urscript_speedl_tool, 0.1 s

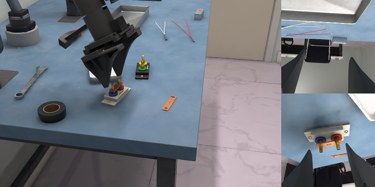R -72 359 680, 43 88 -20, 41 1 91, 58. L -37 289 1257, 74 65 -20, 35 -10 93, 75. Camera 410, -1 51 86, 100 1 0

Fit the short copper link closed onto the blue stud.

speedl(in_tool([-0.041, 0.007, -0.198, -0.07, -0.56, 0.03]), a=5) # right
rq_move(57) # right
speedl(in_tool([0.000, 0.000, 0.000, 0.00, 0.00, 0.00]), a=5) # left
rq_move(0) # left
